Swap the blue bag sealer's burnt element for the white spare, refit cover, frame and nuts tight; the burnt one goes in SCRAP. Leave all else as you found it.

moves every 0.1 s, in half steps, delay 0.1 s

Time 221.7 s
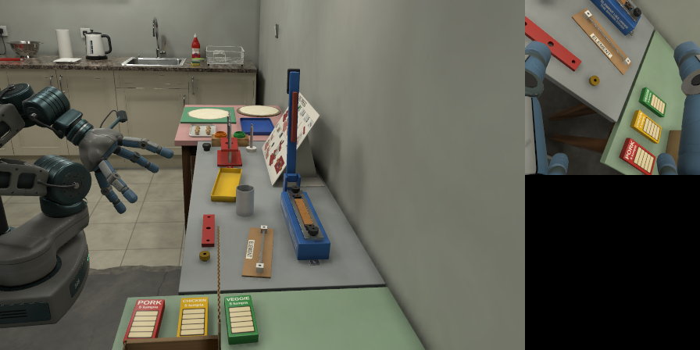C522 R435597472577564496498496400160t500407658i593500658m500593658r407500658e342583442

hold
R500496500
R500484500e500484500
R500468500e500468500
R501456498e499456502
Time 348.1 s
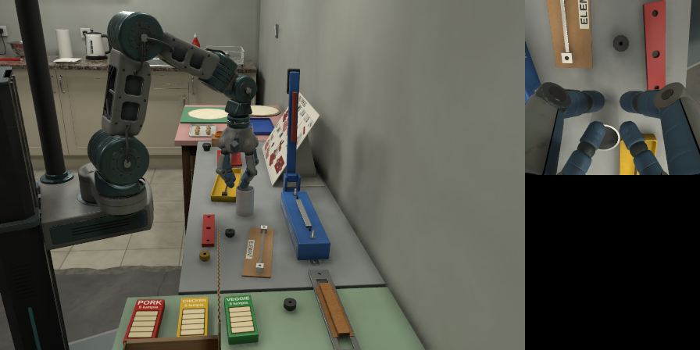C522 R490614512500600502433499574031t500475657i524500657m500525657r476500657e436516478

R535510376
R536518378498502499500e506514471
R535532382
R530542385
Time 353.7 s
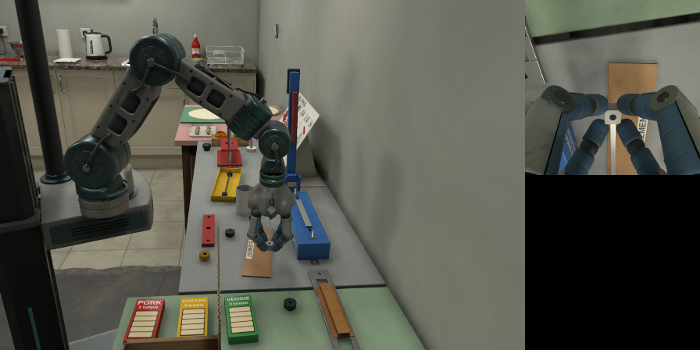C522 R513630465500600503431498573020t500480657i520500657m500520657r480500657e452526465

R584456576500488500500
R584464576500488500500
R578478571500488500500
R555510549
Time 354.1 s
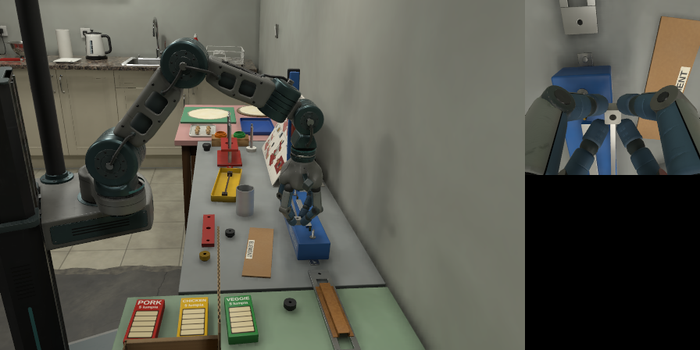C522 R531621481500600503425498566020t500480657i520500657m500520657r480500656e464529473

R527536523
R508536506
R500520500
R498508501500498500500
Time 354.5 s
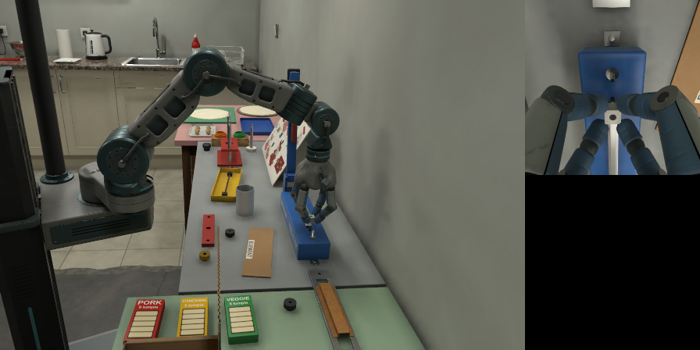C522 R539626488499600502423498564020t500480657i520500657m500520657r480500657e473534478

hold
hold
hold
hold
hold
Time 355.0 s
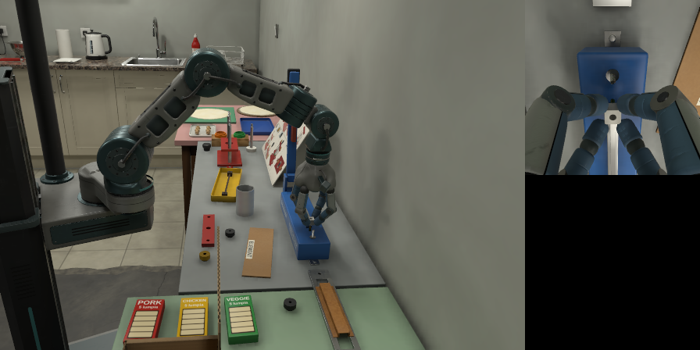C522 R538627488499600502423498564020t500480657i520500657m500520657r480500657e473534478

R499500498
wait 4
R500502500
R500504500
R500504500
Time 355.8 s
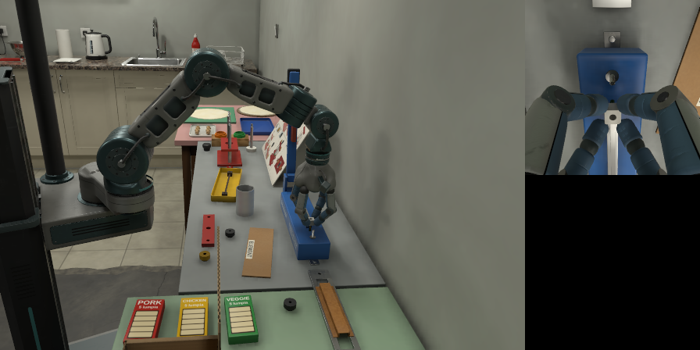C522 R538627488499600502423498564020t500480657i520500657m500520657r480500657e473534478

R500504500
R500506500
R500510500
R500512500e499508496
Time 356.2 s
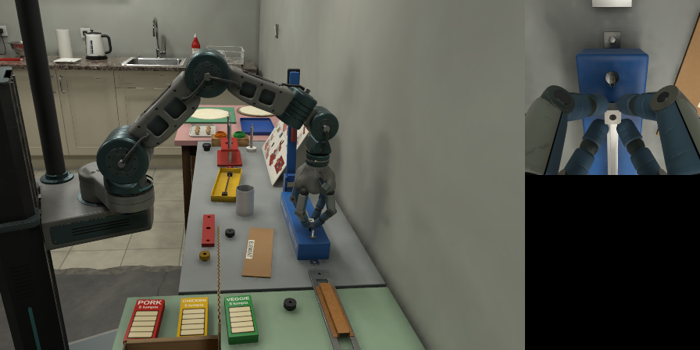C522 R538628488499600502423498564020t500480657i520500657m500520657r480500657e473534478

R498512501e499508496
R498510501e499506498
R500510500
R500510500
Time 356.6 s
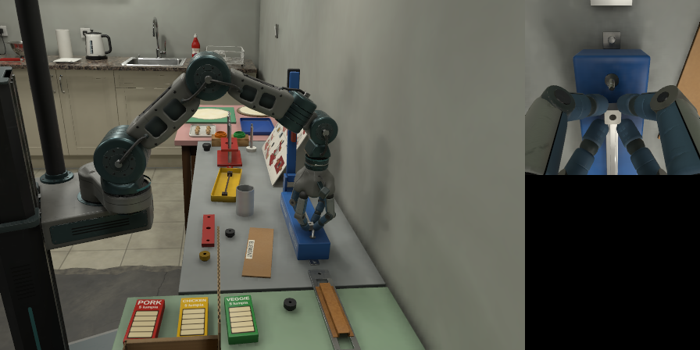C522 R538631488499600502423498564020t500480657i520500657m500520657r480500656e474536477

R500506500
hold
hold
Rt500505498i491500496m501491496r507500497
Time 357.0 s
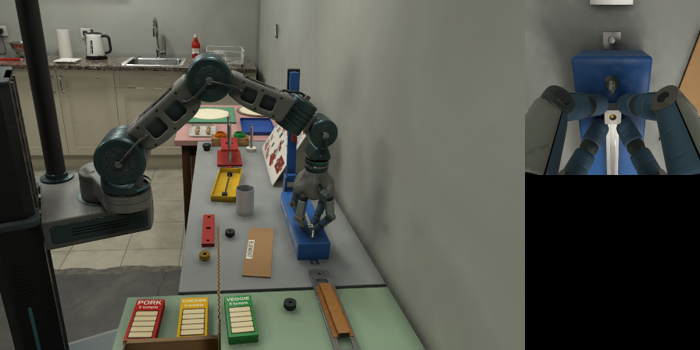C522 R538632488499600502423498564020t500480657i520500657m500520657r480500657e474537478

R500498500t500501499i497500499m500497499r502500499
R500494500t500499500i501500500m500501500r499500500
R500488500t500497500i504500500m500503500r497500500
R500478500t500497500m500503500
R500470500
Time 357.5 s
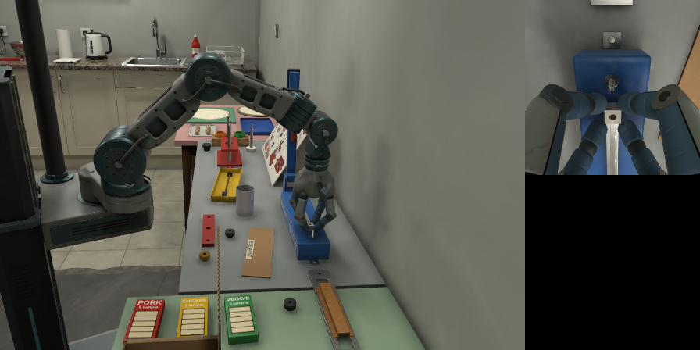C522 R538631488499600502423498564025t500478657i523500657m500522658r478500657e474536477

R500458500m500502500
R500450500t500499500r499500500
R500452500i501500500r498500500
R500462500500500500500
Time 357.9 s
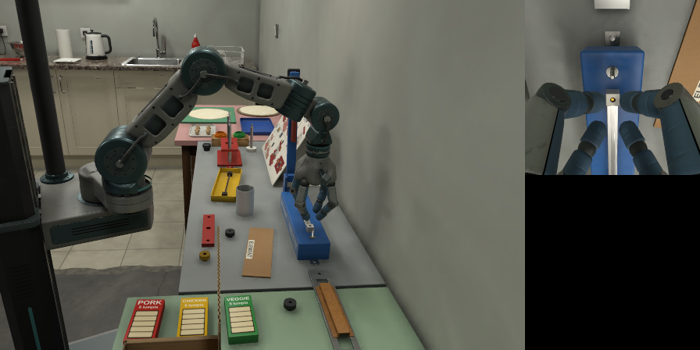C522 R538621488500600502423498564029t500476657i524500657m500524658r477500657e471533477

R500478500t500499500
Rr499500501
R500500500
hold
R501502496t500497500i503500500m500503499r498500500
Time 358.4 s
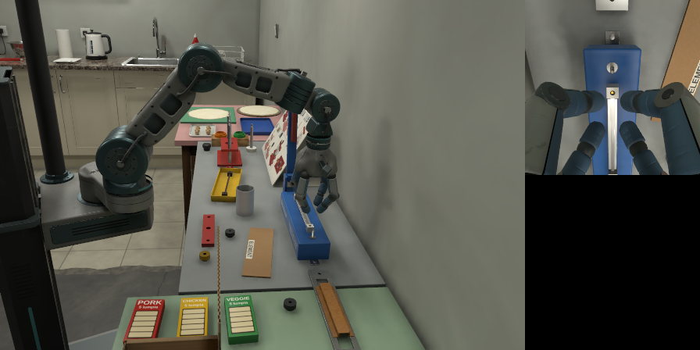C522 R538617488500600503423498564030t500475657i525500657m500525658r475500657e470531477

R503504474m500503500
R506510446
R507516415m500501500
R509520393498500499500
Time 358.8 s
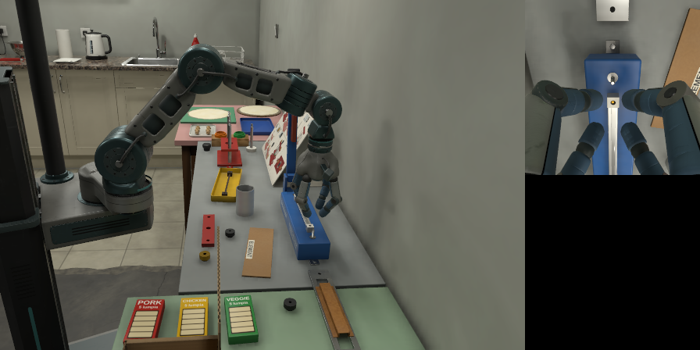C522 R539618482500600502423498564035t500472657i527500657m500527658r473500658e470532475

R512522382
R511522378
R513522376e513536442
R513522376498500499500
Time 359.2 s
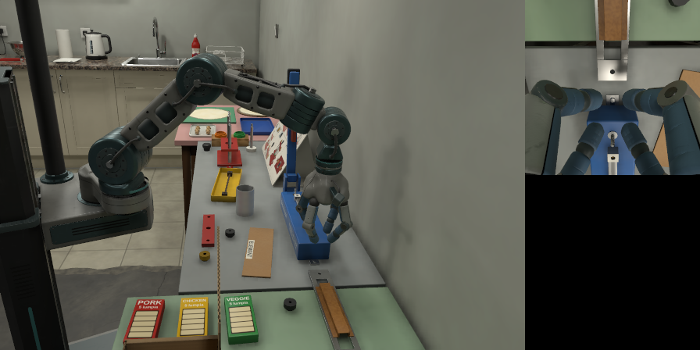C522 R541623458500600502423499564036t500472657i528500657m500527657r473500658e473536465

R510522381
R511520391
R509516414
R506512440
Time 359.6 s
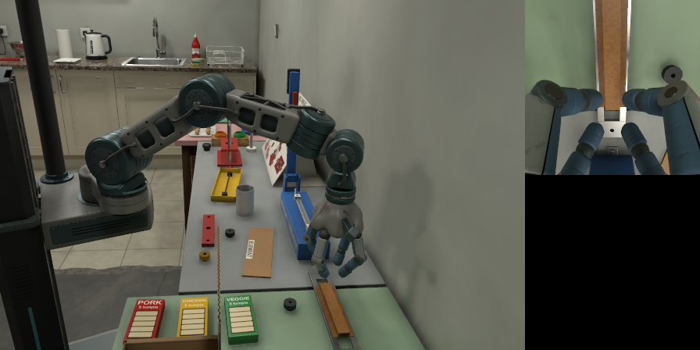C522 R543628432500600501423499564036t500472657i528500657m500527657r473500658e477545453

R504506472
hold
R501500502498500501500
hold
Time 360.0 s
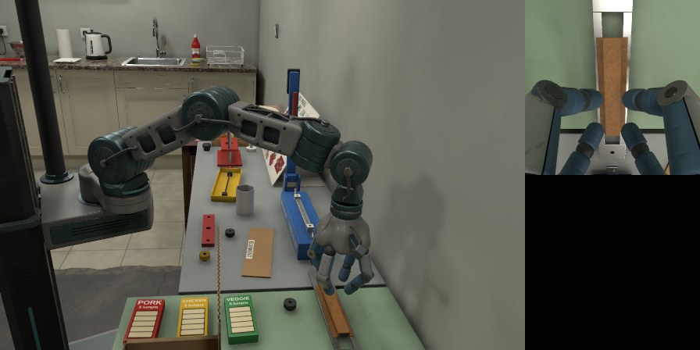C522 R544629424500600501423500564036t500472657i528500657m500527657r473500658e479549449

hold
R500522500
R500544500
R500554500
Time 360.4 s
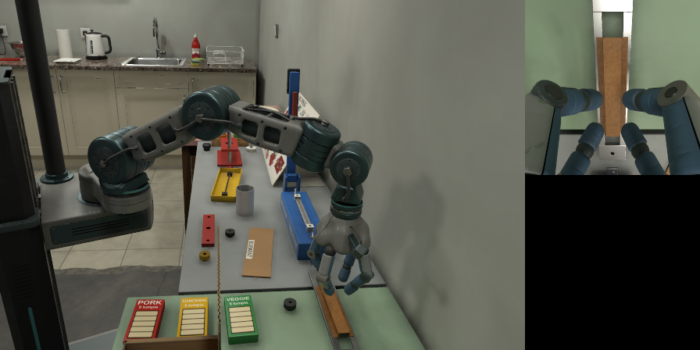C522 R544631424500600500423500564036t500472657i528500657m500527657r473500658e479550450

R500550500
R500532500
R500516500
R500506500
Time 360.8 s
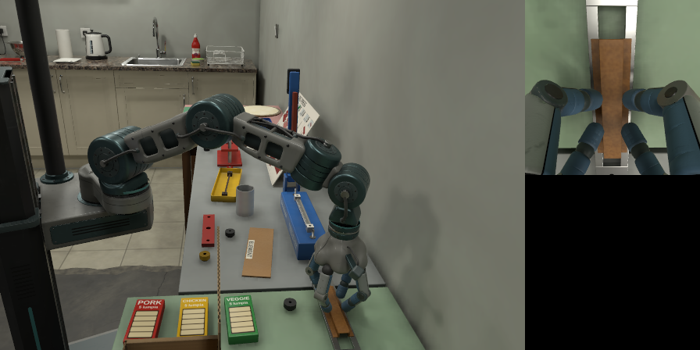C522 R544641424500600500423499564036t500472657i528500657m500527657r473500658e481553449

hold
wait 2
Rt500504500i496500500m500495500r505500500
hold
Rt500504500i496500500m500495500r505500500
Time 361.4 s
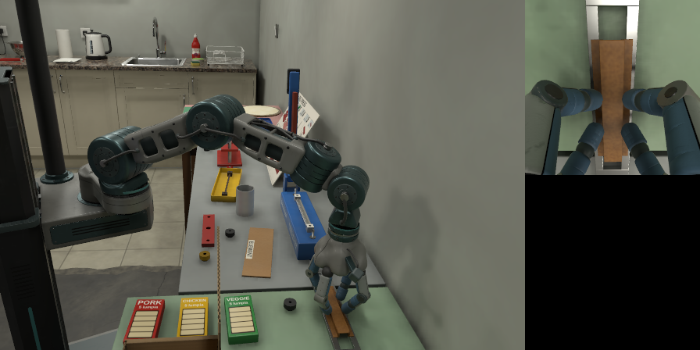C522 R544642424500600500423500564034t500473657i527500657m500527657r474500658e481554449

Rt500504500i495500500m500495500r505500500
Rt500504500m500495500r505500500
Rt500504500i495500500m500499500r501500500
R500500500t500501500i499500500m500497499r503500499
Rt500503498i494500497m500493496r508500496
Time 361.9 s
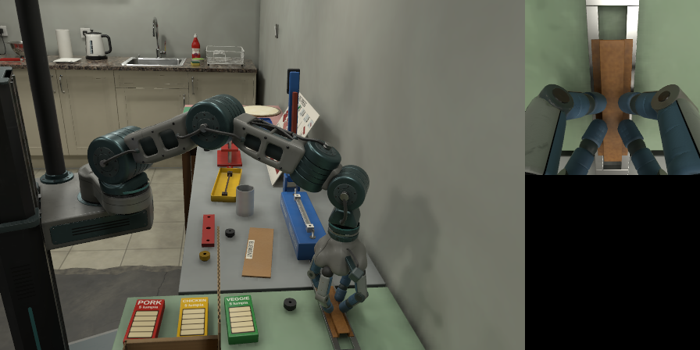C522 R544642424500600500423500564025t500478657i522500658m500522658r478500658e481554449

Rt500506496i490500494m500488494r512500494
Rt500508496i487500494m500486493r514500493
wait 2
R500498500
R500496500
R500490500
R500484500
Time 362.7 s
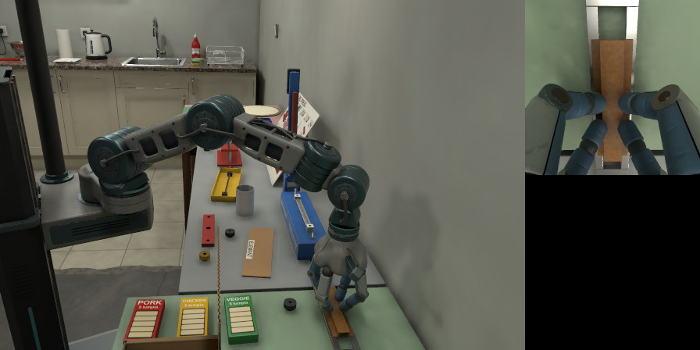C522 R544641424500600500423500564025t500478657i522500658m500522658r478500658e481553449

R500478500
R500472500e492494500
R501470502
R500468500
